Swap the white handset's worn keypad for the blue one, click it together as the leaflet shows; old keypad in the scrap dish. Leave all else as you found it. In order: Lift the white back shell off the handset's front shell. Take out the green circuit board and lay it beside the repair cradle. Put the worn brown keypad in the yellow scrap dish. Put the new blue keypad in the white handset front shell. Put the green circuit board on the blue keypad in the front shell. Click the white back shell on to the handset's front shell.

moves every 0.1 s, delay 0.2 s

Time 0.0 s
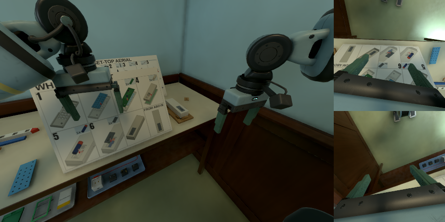C534 R553561319500600501405500469110e617496277 L449549319500600500405500468110e406526264

hold
R500499500 L500498500
R500495500e499494498 L500495500e500494499
R500489500e499487497 L500490499e501488498
R500485499e499482497 L500485499e501484497
R500482499e498479497 L500482500e502481497
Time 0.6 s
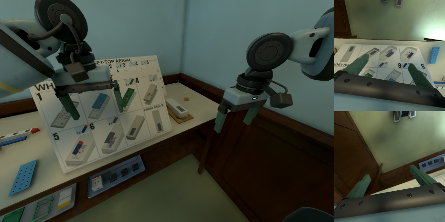C534 R553561320500600501405500469110e617496276 L449548319500600500405500469110e407526264

R500479500e498477496 L500479500e503479497
R500475501501500500500e498476495 L500475500501500500500e504477497
R500474500e498477495 L500474500e505477498
R500479500e499480497 L501478500e504479498
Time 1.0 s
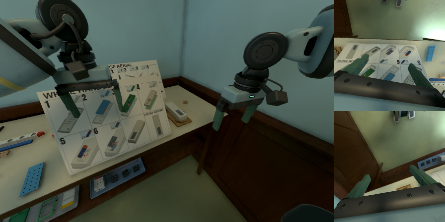C534 R552560322500600501405500469110e616496277 L448548321500600500405500468110e407527265

R500482500e499481498 L500481500e503480498
R500482501e499480498 L500482500e503481498
R500480500e498479498 L500481500e503480498
R500479500e498478497 L500479500e503478498
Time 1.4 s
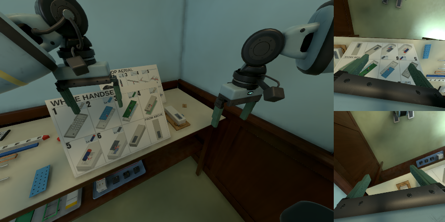C534 R551559324500600502405501469110e614495278 L447546323500600501405500468110e408525266

R500480500e499479498 L500479500e503479498
R500479500e499479498 L500479500e503478498
R500479500e499478497 L500479500e503478497
R500478500e499478497 L500479500e503478497
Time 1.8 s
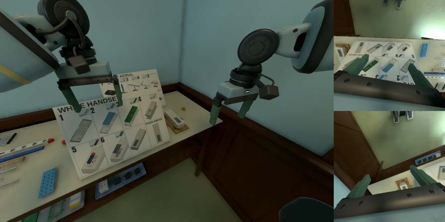C534 R551559326500600502405501469110e613495279 L447546325500600501405500468110e408526267

R500479500e499478497 L500479500e503478497
R500479500e499478497 L500478500e503477497
R501479500e499477497 L500479500e503477496
R501478500501500500500e499476496 L500478500501500501500e503476496
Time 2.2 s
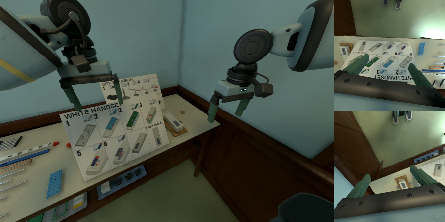C534 R550559329500600502405501469110e611495281 L446546328500600501405500468110e409525269

R500479500e499476496 L500478500e504476496
R500479500e498476497 L500478499e504476495
R500478500e498475496 L500478500e505475494
R500478500e497475495 L500478500e506475494
